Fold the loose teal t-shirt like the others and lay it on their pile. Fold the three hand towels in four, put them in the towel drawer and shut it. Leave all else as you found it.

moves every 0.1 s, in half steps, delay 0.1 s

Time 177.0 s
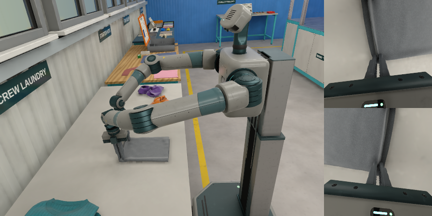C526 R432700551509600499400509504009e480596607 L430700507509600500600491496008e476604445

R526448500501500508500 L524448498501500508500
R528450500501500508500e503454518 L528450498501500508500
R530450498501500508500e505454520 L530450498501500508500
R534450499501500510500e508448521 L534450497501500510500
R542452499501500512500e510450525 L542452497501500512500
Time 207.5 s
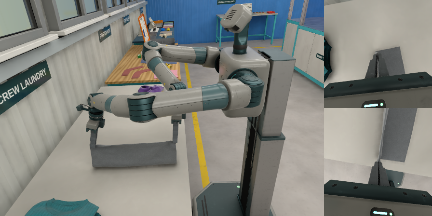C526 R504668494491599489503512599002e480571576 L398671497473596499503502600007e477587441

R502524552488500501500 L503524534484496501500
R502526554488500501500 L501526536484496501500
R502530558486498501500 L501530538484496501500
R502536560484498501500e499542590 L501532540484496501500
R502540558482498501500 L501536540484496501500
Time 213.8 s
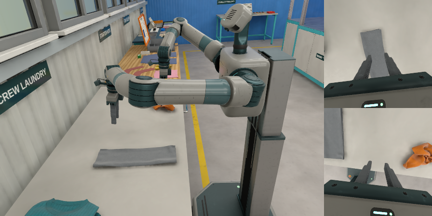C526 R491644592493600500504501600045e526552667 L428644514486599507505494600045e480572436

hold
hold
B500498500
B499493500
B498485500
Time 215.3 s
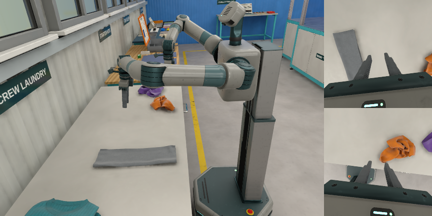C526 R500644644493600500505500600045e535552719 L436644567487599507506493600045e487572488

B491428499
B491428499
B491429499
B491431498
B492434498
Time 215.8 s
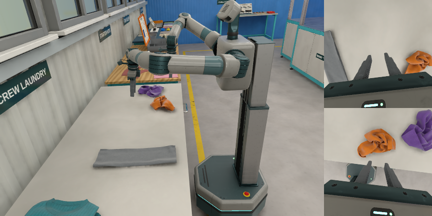C526 R506644683493600500505500600045e542552757 L442644606487599507506494600045e493572526

B493437499
B493442499
B493448499
B494454499
B495460500
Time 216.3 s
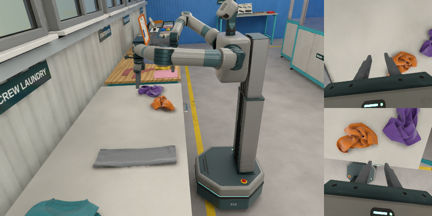C526 R512644713493600500505500600045e547552787 L447644636487599507506494600045e498572556

B496468500
R502498496 B497476500
B498484499
B499492500
hold
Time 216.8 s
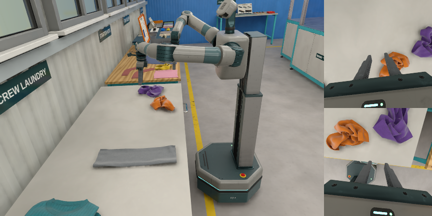C526 R514644724493600500506500600045e549552798 L449644648487599507506494600045e500572568

hold
hold
hold
hold
hold
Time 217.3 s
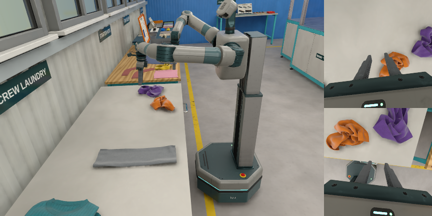C526 R514644724493600500505500600045e550552798 L449644647487599507506493600045e500572568

hold
hold
R498502494 L518500495498510500497
R493508490500498502497 L534502494498518500500
R489514487 L548504494496526500500
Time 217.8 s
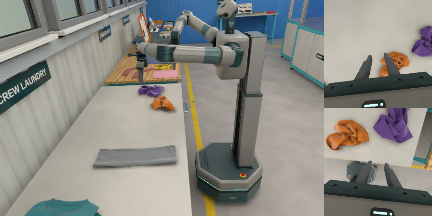C526 R513645723493600500505500600042e549552798 L451644647487599507510494599042e500572567

R487516483498496502500 L554506494496530500497
R487518483498496502500 L556508494496532500500
R485518483498496502500 L558510492496534500500
R485520483498496502500 L560512494496536500500
R485522481498496502497 L564514493494538500496e505502486
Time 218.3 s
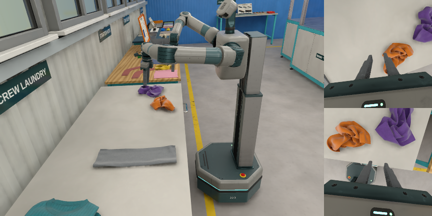C526 R510649720491600499503501600042e545554796 L462646646488599507532497595039e502573562

R482526479498494502500 L566518495494540500500e505502486
R480528479 L566520495494540500497
R480530477500494502500 L568522495494542500500
R480532477498494502497 L570524495494544500500
R478532476498494504500 L570526495494546500500
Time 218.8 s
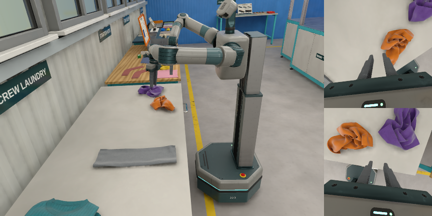C526 R506655716491600498499502600036e539557792 L474651645489599506558501582032e503574559

R478534478 L570528495494548500497
R478536476498496504500 L570528497494548500500
R480538475498494502500e468520478 L568530499496550498500
R480540475496494502500e470522478 L566534503498548498500
R480540475496494504500 L565538505498548498500
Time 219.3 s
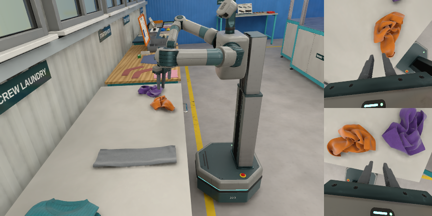C526 R501662712489599496495503600036e533561788 L488657645491599506582504558029e503577557

R480540477 L563540509498546498500e494518506
R482542477498496504500 L559540512498546498500
R482540479498496502500 L553540512498542498500
R484540479498496502500 L551540512498540498497
R485538481498496502500 L547540513498538498500
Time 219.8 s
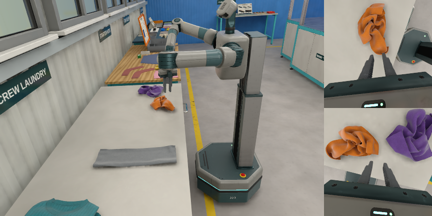C526 R497671708488599494492505600036e527566784 L499665647494600507595504530026e502581559

R485538481498496502500 L545538513498536500500
R487536483498496502500 L541538515498534500500
R487534483498498504497 L539536515498534500500
R487532485498498504500 L535536513500532498500
R489530485498498502500 L533534512500528498500
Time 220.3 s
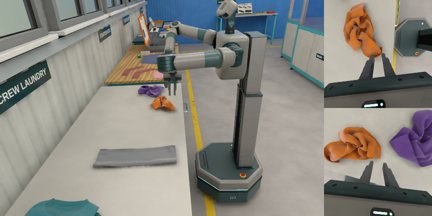C526 R493679704486599493490506599033e523572781 L507673650496600507600504505026e500586563

R493520488498498502500 L525524508500520498500
hold
L506502502
hold
hold
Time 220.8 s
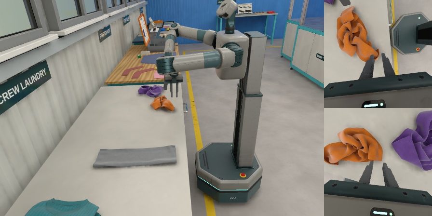C526 R492681703485599492489506599033e522574780 L510677651497600507600503497026e499589565

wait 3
R498504498500498498503 L502508506494500500500
R494512496500496496505e491504489 L503518512486500501497
R490520495499494492500 L505532520476500500500
R490528495499492492508 L504540522468500498496
R488536495499492490500 L506550522462500497500
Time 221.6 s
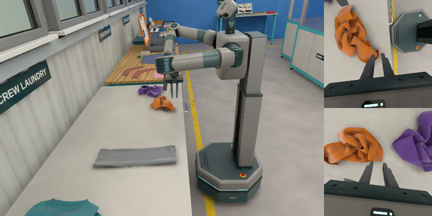C526 R491684702488599492487507599033e521575778 L510680653497600499600503496020e496590576

R492544495497490490500 L503558518460500497500
R494550494497492490500 L505566508468500498500
R498552496 L502568500478500500500e497540568
R500552498e490548495 L503566492e498536532
R502548496e494558498 L501560488e501534508
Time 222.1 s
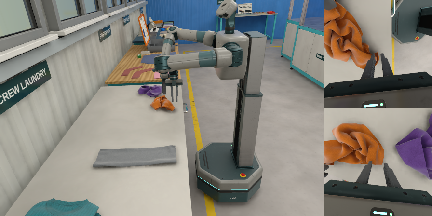C526 R489693702495599490483509598041e518582776 L510693655500597476600500496020e494596595

R504542498e498554502 L501550486e502528500
R504534498e500542498 L501540486e503532490
R502522500e498526498 L501524490e501518490
L503514492
hold
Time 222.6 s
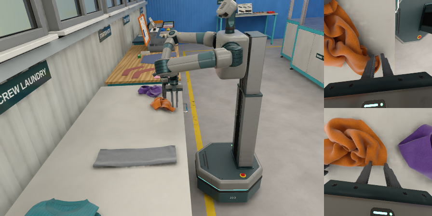C526 R489701702495599490482509598041e518590777 L510701653499597475600500496020e495601594

hold
hold
L502500494500500500497
L503498492
L503496488500500500495
L505496488
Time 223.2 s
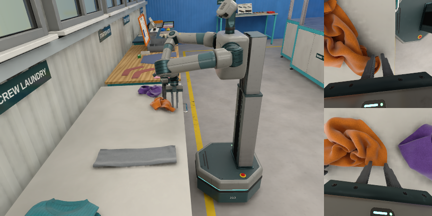C526 R489701702495599489482510598042e518590777 L510702653499597475600500496020e495601594

L505496490502500500493
L503496492
hold
L502498496500500500500
L502498498
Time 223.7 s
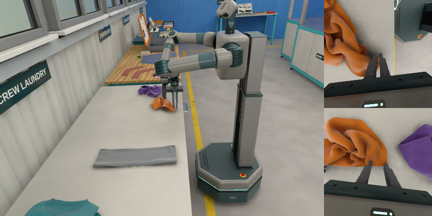C526 R489701702495599489482509598041e518590777 L511701651499597476600500496010e495601592

L502498498500500500497
hold
L502498498500500500495
hold
hold
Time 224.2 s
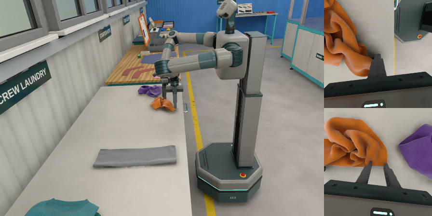C526 R489701702495599489482509598041e518590777 L511701651499597476600500496000e495600592

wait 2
R502502500
R502502498502500500494
hold
R504500496502500500493
R504500496
R504500496502500500494
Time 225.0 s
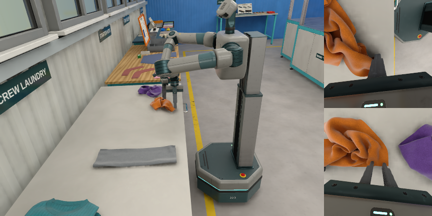C526 R489701701495599490482509598030e518590776 L511701651499597476600500496000e495600592

R504502496
R504502496500500500494
R504502494
R504502496500500500492
R504502494
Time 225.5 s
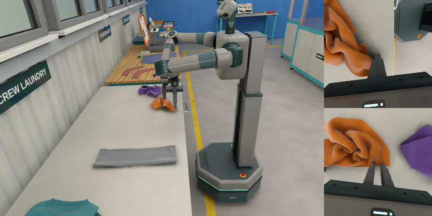C526 R489701701495599489482509598011e518590776 L511701651499597476600500496000e495600592

R504502496502500500497
R504500496
R504502496502500500495
R504502494
hold
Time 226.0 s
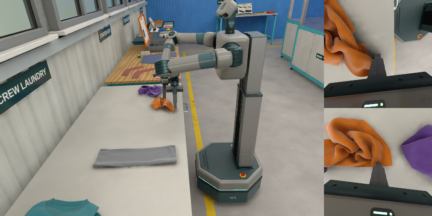C526 R489701700495599490482509598000e517590775 L511701651499597476600500496000e495601592

hold
hold
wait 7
R504494498 L502496500
R504486498 L502492502
R504476498 L502488504
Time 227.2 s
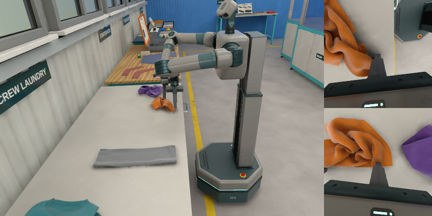C526 R490701699495599490482509598000e517590775 L511701651499597476600500496000e495600592

R504472500500500500510 L502484506500500500510
R502470500500500500507 L503482508500500500506
R502470502500500500509 L503480510500500500506
R499474508 L503478512
R495478516500500500525 L503478514500500500506
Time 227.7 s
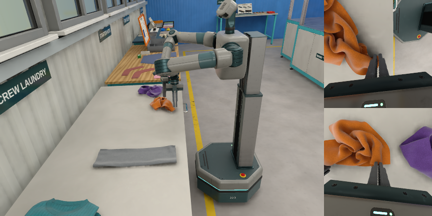C526 R490696700495599490482509598017e518587776 L511698653499597476600500496012e494598593

R492484525 L503480514
R490488529500500500507 L503484514500500500504
R490492529 L503488512
R492494525 L503490510
R493496517
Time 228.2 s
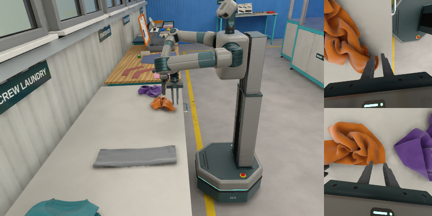C526 R488693705495599490482509598036e521586780 L511695656499597476600500496022e494597596

hold
hold
hold
R502498498
hold
R502500498502498498500 L504490496502500502500
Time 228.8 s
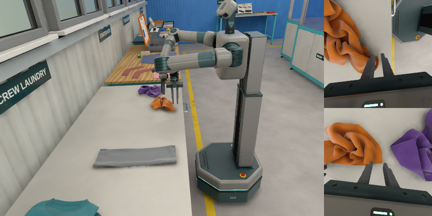C526 R487693707495599490482509598036e522585781 L511694656499597476600500496022e494597596

R498504496502492498500e489496485 L509476491506500502500
R494510496504486496500 L513460485510500501503
R492512495506480494500 L516446479512500499500
R494516496505478492500 L516434469516498501503
R496518496505478492500 L513426461520496501500
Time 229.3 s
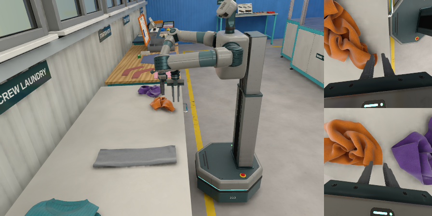C526 R486695706499600492473507596036e519585777 L513687653499598482600501496028e495592588

R498520498504484494500 L508422449524492504504
R500522498 L503420438529488506500
R502520500 L499422428531484508504
R502518500 L494426420533484508500
R502516500 L490434419531484506503
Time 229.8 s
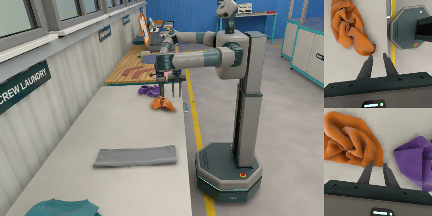C526 R485700706503600494467507594036e517588775 L513671641495600501600505505036e501584560

R502514500 L486446423527486506500e577482350
R502512500 L485458431522488504500
R502508500 L485466439518490505500
R502506500 L488476453512492503500
hold
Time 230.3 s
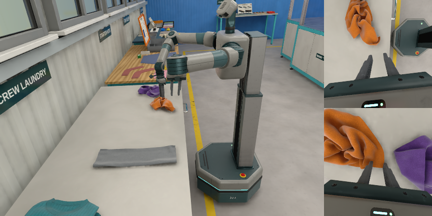C526 R485702706503600494467507594036e517590775 L510662627491598517599507514039e516581533

L497492488502498502500
R500500502500498500497
hold
hold
hold
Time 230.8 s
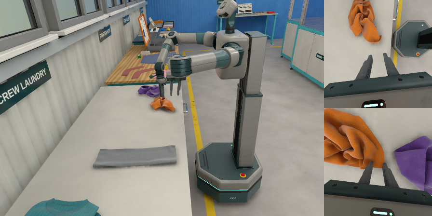C526 R485702706503600494466507594033e517590774 L510662626490598518599508515039e518581531

hold
hold
hold
L502500502
R502498502
L502500502
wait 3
R502502500
R502504500
R504506500
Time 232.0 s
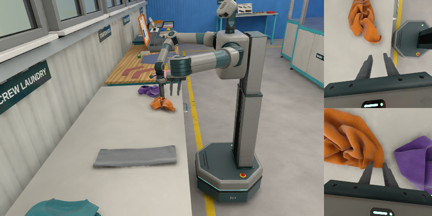C526 R485703706503600494466507594033e517590775 L510662626490598518599508515039e518581531

R504506500500500500493
R504506498
R504504496500500500495
R504504494
R506502494500500500493
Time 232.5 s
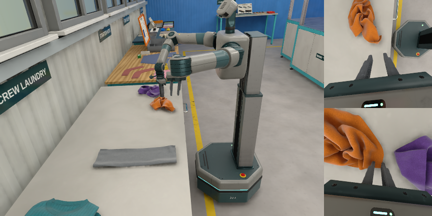C526 R485703706503600494466507594022e517591774 L510662626490598518599508515039e518581531

R506502494
R506502494500500500494
R506504494
R506504494500500500497
R506502494
